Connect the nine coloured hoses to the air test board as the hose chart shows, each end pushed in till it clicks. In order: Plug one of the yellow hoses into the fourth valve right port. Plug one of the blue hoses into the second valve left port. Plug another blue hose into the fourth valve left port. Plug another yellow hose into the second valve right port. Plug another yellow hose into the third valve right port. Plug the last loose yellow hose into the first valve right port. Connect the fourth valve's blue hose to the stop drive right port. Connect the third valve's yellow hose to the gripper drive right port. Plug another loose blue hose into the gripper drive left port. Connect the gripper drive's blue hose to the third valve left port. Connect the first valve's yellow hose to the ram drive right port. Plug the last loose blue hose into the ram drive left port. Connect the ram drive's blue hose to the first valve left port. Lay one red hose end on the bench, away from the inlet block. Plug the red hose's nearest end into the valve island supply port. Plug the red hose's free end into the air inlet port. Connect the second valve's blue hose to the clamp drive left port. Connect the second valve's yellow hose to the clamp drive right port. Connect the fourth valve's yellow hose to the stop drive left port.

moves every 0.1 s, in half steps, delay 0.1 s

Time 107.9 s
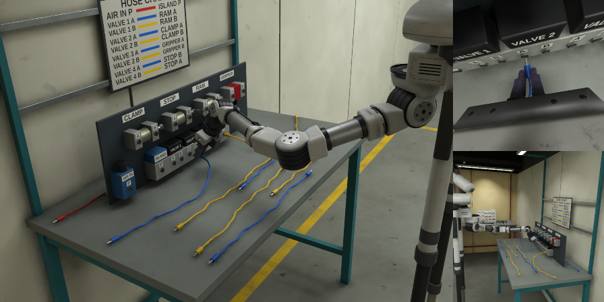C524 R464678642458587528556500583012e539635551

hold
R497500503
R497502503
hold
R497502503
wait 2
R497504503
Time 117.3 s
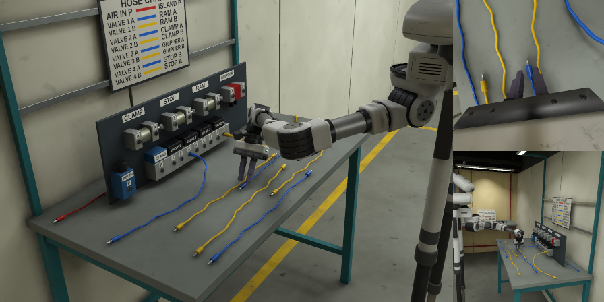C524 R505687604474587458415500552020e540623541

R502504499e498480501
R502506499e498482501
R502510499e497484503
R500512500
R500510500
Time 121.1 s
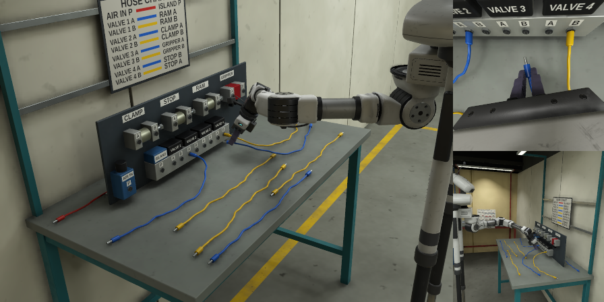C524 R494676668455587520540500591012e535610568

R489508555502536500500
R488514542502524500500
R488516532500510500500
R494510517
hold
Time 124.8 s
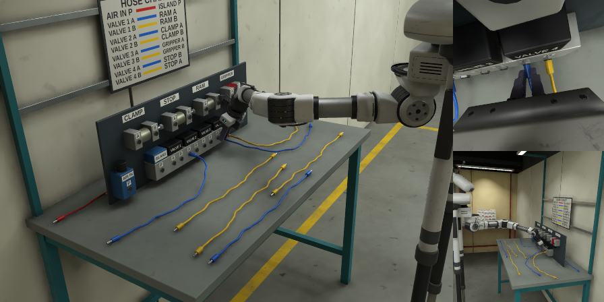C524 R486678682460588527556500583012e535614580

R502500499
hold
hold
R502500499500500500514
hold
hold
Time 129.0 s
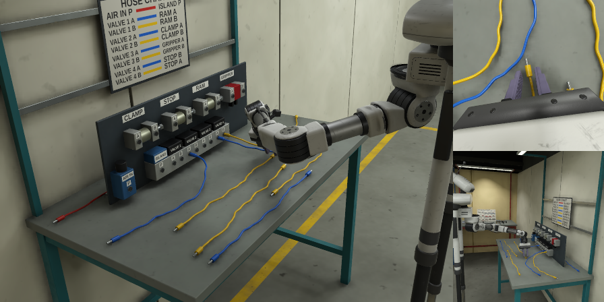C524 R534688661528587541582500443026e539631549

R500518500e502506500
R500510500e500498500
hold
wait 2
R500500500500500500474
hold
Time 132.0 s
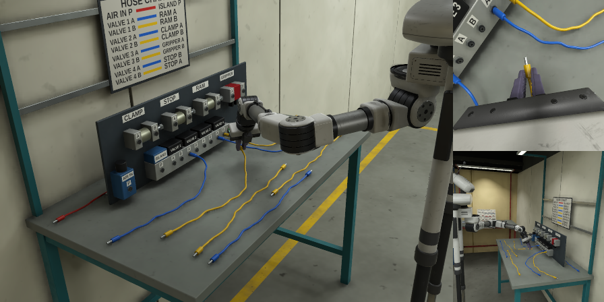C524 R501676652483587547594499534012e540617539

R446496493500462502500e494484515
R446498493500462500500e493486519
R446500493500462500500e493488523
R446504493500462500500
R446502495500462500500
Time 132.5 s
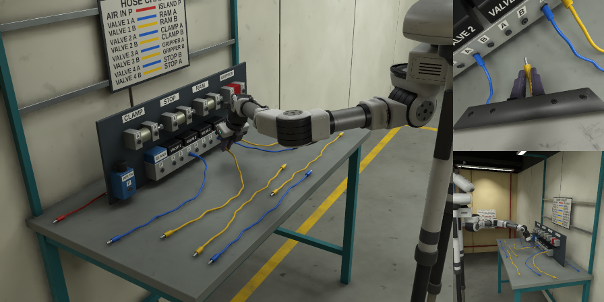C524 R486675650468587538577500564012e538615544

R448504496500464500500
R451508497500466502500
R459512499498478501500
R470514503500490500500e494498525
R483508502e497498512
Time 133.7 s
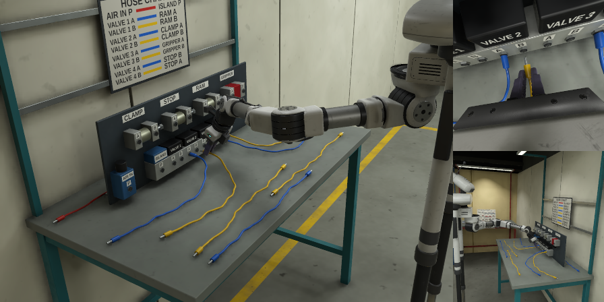C524 R472678649459587528557500582012e536615552

R490502506
R488500507
R488500509
R490500508
R492500506
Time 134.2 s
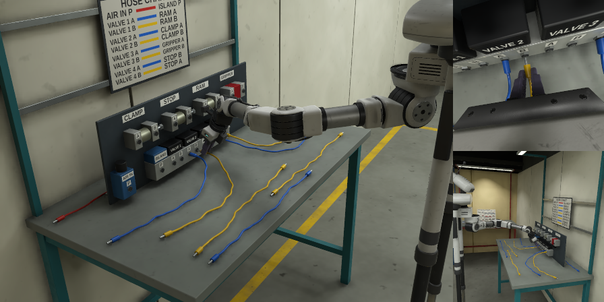C524 R470678651459587528557500582012e536616555

hold
hold
R498502501
hold
hold
R490502508
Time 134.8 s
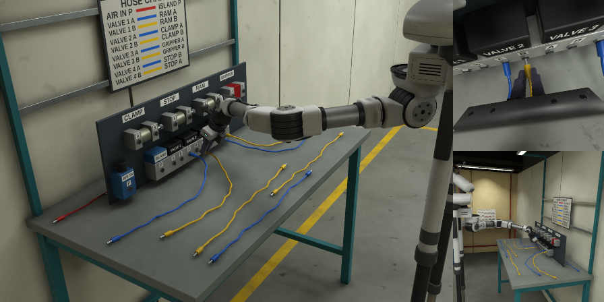C524 R469678651459587528557500582012e536616555

R481502512
R478502515
R478502515
hold
hold
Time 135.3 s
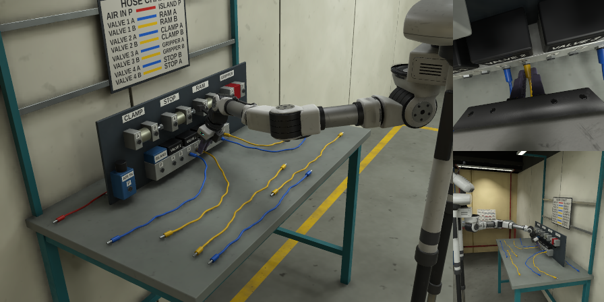C524 R466678653461588527557500582012e535617560

R493502504
R498502501
R500502498
R505502497
hold
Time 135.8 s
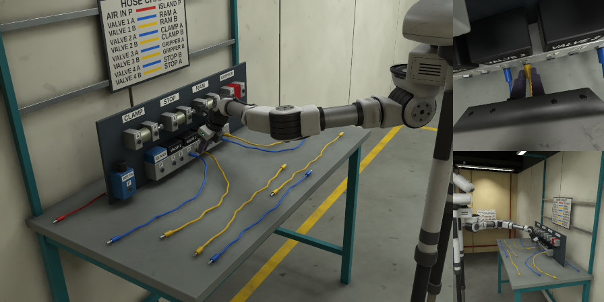C524 R466678653459587529557500582012e535617558

hold
R500498500500500500500
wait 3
R500500498500500500514
hold
hold
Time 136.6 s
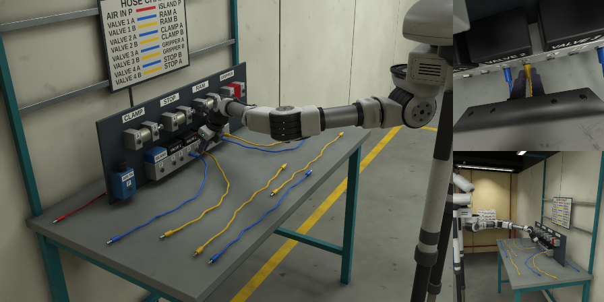C524 R467678653459586529557500582015e535617558

hold
R500498500
R510488492498496500500
R523472483498488500500
R534460471500478500500
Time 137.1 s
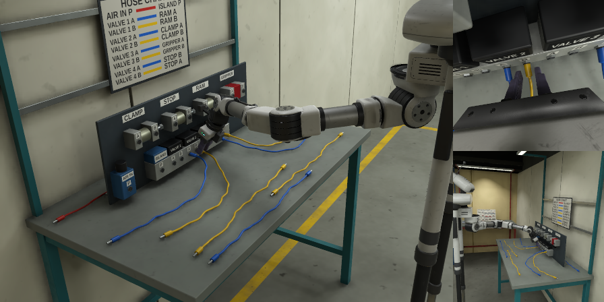C524 R468676652458587527555500584026e536616556

R544458463500468500500
R550464454500462500500
R553472449500460500500e508464465
R556482445500460498500e507470469
R556490443500460498500e509478469
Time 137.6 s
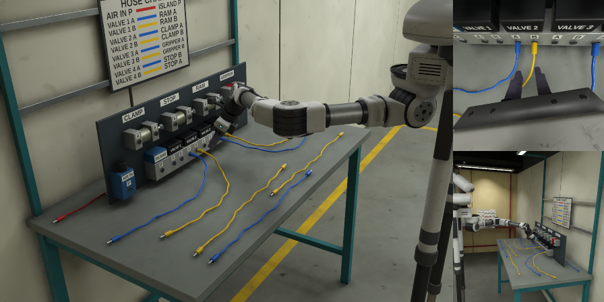C524 R480667641451586513527500596026e538608546

R556496443500460500500e509488471
R557504442498460500500e509494471
R556502443500460500500e508494473
R559510442500460498500e508500475
R557514442499460498500e507502477
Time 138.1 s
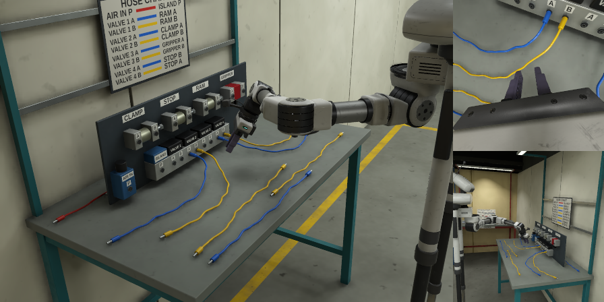C524 R495667626450586496491499600026e540606538

R557516442499460498500e507506479
R556518443498460500500e506510483
R556518443500460500500e507508481
R556522443500460498500e508514481
R556524445500460498500e508504485
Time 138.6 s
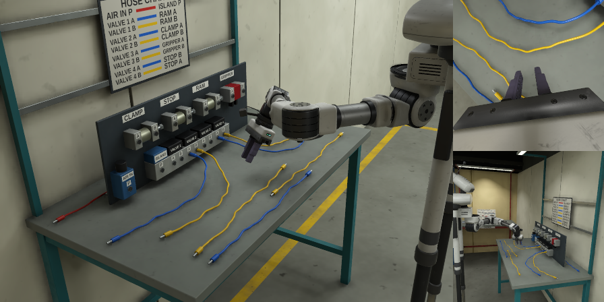C524 R510671610455587479456499590026e542608533

R556528443499460498500e507488489
R554524445498460500500e506474493
R554528447500460500500e505474495
R551532450500462498500e507494489
R540528460500472498500e507508487
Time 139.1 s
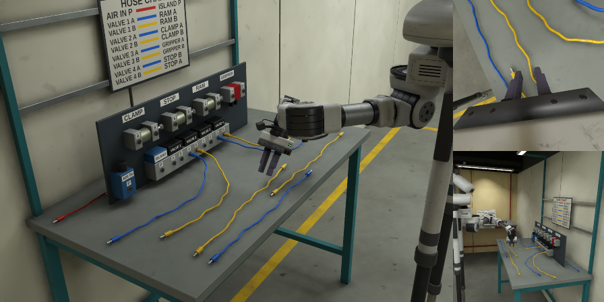C524 R525678596465587464427499569026e544604529

R529526472500482498500
R516514485500490500500
R506506493
hold
hold
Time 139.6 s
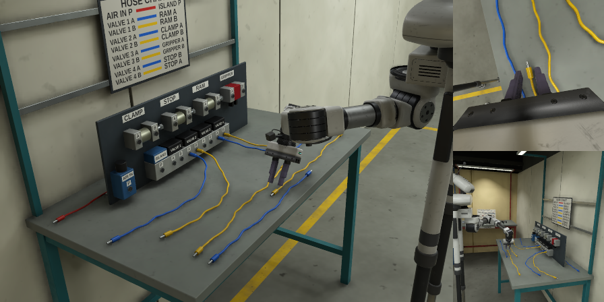C524 R530683591470587460419500559026e545607527

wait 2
R501510502500498500500
R501520502500496500500
R501530502500496500500
R501530502500496500500
R501526502
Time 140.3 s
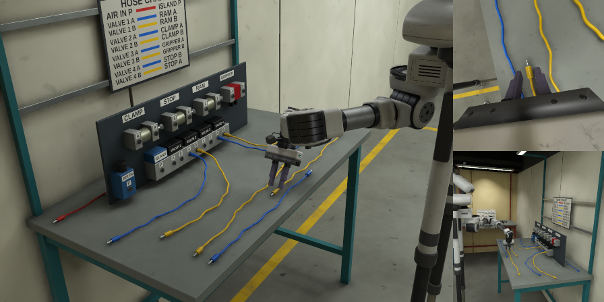C524 R530687591471587459418500557026e544611529

R500518500
R500510500
hold
hold
R500502500500500498474
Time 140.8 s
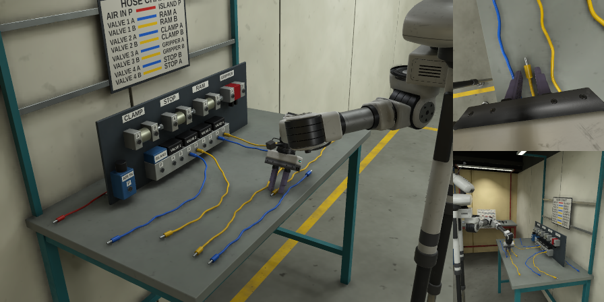C524 R530690591471587459417500556026e544612529

hold
R500502500500500500500
hold
hold
hold
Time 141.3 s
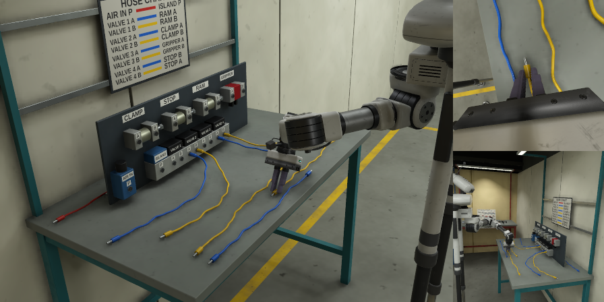C524 R530690591472587458417500556012e544612529

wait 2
R494484507500504500500
R490468516500512500500e498474508
R482456531500524500500e495462511
R475454544500532500500e493464519
R467460554500536500500e491468529
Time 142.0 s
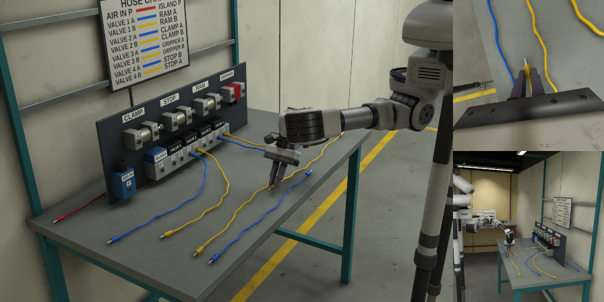C524 R528683596467587462425500566012e543606532

R465470560500538500500
R464472564500538500500
R464474564502538500500
R464480564502538500500e493484531
R462482565500538502500
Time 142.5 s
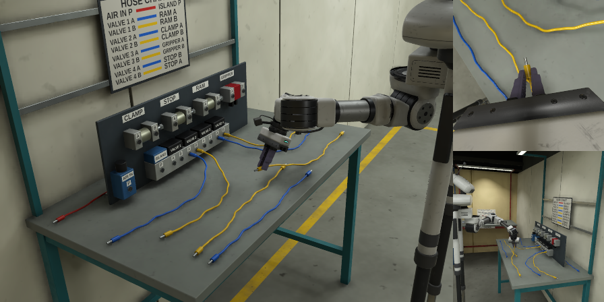C524 R519675612457587476451500587012e540601539

R462486565500538502500
R462488565500538500500
R464488567502538500500e494494527
R464490567502538500500e494494527
R462492567500538500500e494498527
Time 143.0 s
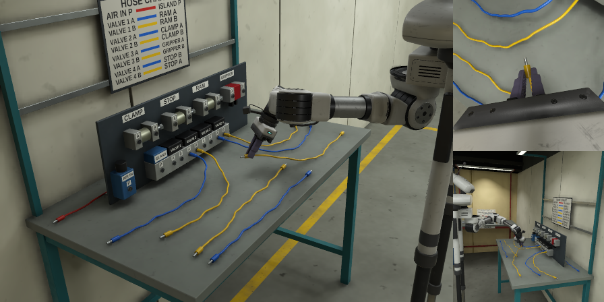C524 R508672630451587492484500599012e538599547

R462496565500536500500e494504527
R462498565502536500500
R462498565502538500500
R462500567500538500500
R462504567500538500500e494510534
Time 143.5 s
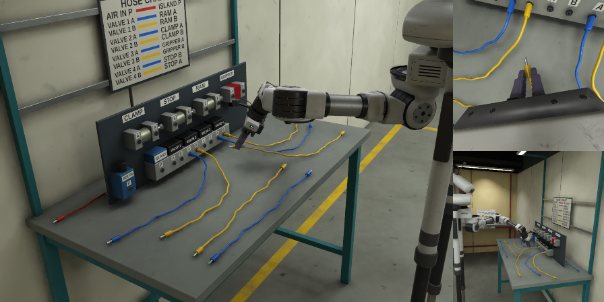C524 R498671647451587509518500598012e536602555

R462508565500538500500
R463512563502538500500
R461518559502536500500
R465526551500534500500
R473526537500522500500e497518528
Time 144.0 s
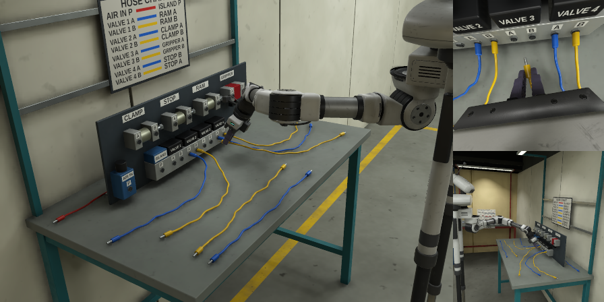C524 R488674664457587525550500587012e535608564

R480524522502510500500
R489514510
R495506503
hold
hold
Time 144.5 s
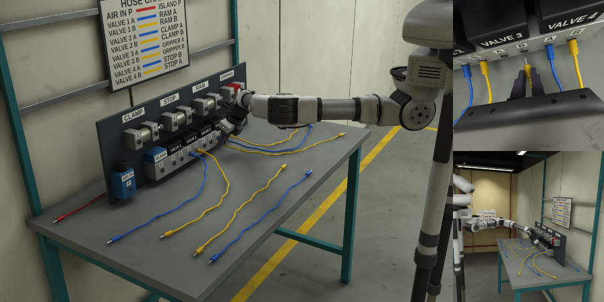C524 R484678668459587528556500583012e535610566

hold
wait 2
R497500503e499494506
R492500506
R490500508
R490504508
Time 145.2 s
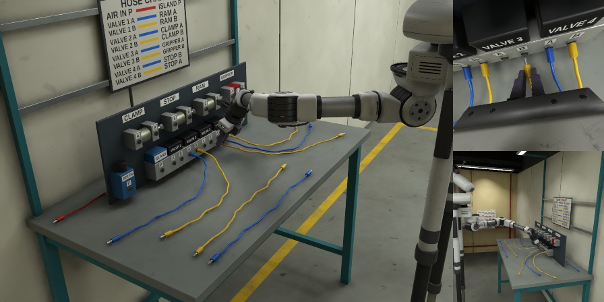C524 R483678669459587528556500583012e535610568

R490500508
R490498506
R490498506
hold
hold
R496498501
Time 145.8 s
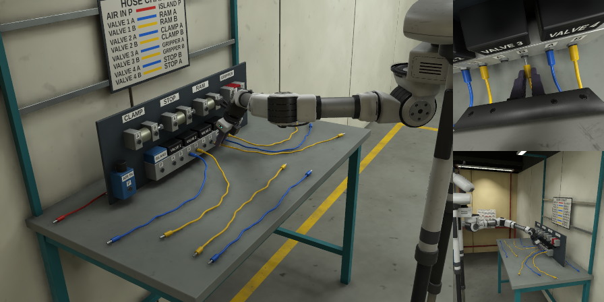C524 R482678670460587527556500583012e535610569

R500498498
R503498497
hold
hold
hold
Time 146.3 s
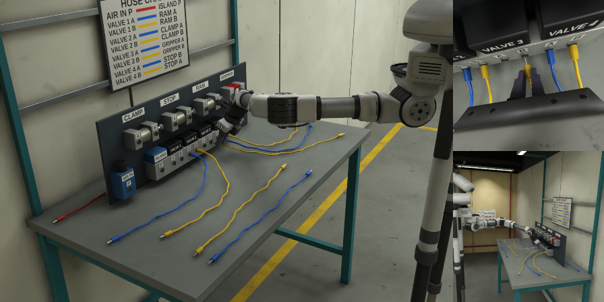C524 R483678669459587528556500583012e535610568

hold
R498500501
R497500503
R497500503
R495500503
hold
R495500503
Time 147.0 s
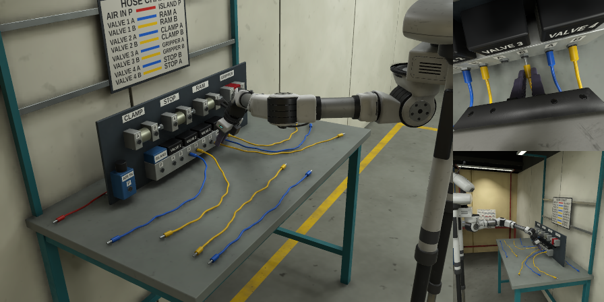C524 R482678670459587528556500583012e535610569

hold
hold
R498504501
hold
R496502501
hold
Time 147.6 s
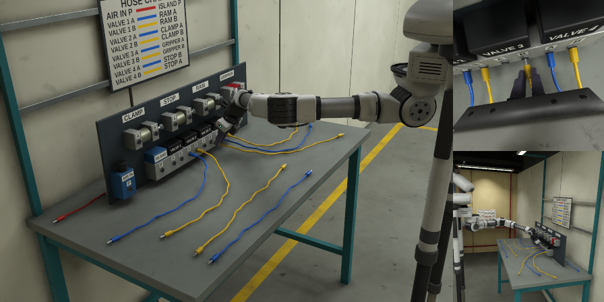C524 R482678670459586528556500583012e535611569

R495502503
hold
R495500503
R493500503
hold
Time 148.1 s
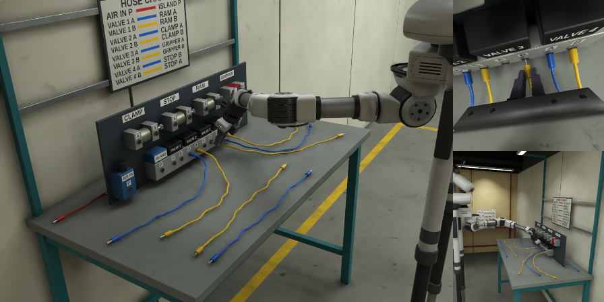C524 R481678671459587528556500583012e535611570

R493502504
R493502504500500500500
R495502503498500500500
hold
R495502503
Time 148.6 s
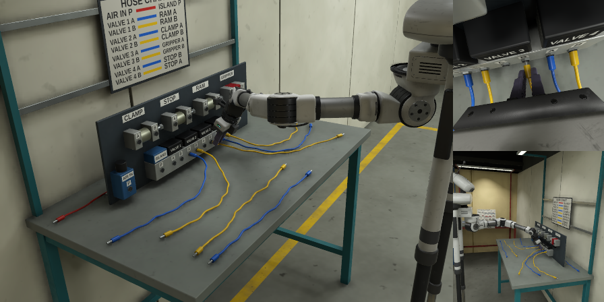C524 R481678671459587528556500583012e535611571

hold
R493500503
R493500504
R493500504500500500500
R493502504500500500500
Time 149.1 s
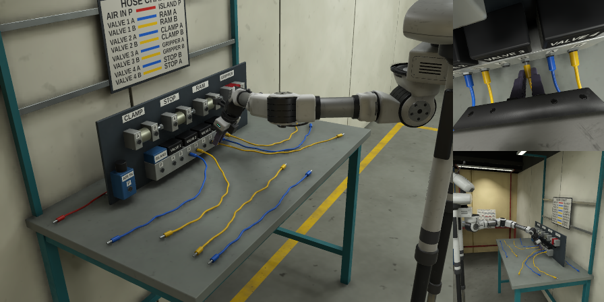C524 R480677671460588527556500583012e535611572

R493502504500500500500
R493502503500500500500
R493502503500500500500
R500502500
hold
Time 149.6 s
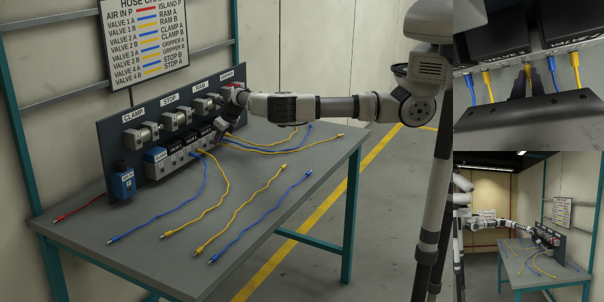C524 R480677671461588527556500583012e535611572

hold
hold
hold
R492502506
R486502509
R480502514
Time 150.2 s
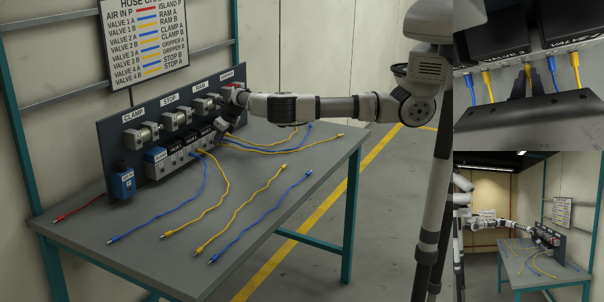C524 R480677671461588526556500583012e535611573

R476502515
R480502514
hold
R488500507
R495500505
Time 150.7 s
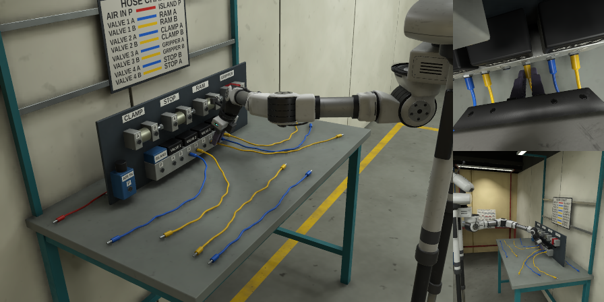C524 R479678672462589525556500583012e535612574

R498500501
R502500500
hold
hold
hold
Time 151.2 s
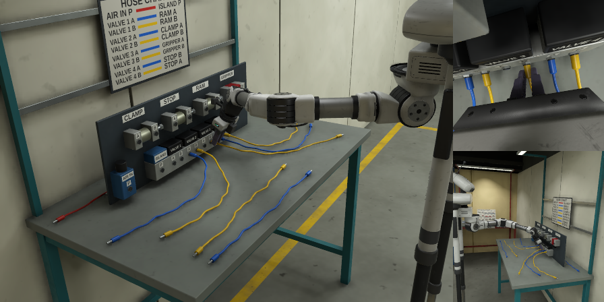C524 R479678672461588527556500583012e535612573

hold
R502500500500500500514
hold
hold
hold
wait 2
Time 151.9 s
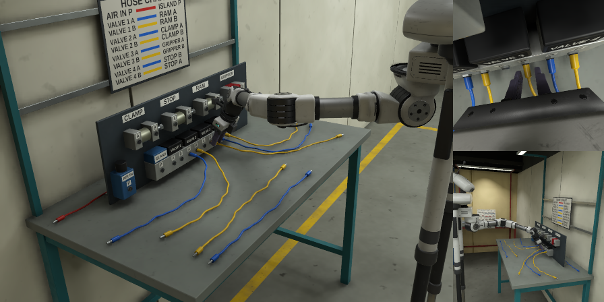C524 R480678672461588527556500583026e535612573

R503492497500504500500
R512478491500508500500
R525464483500518500500
R536460478500528500500e502470447
R545462474500536500500
R550470473500540500500
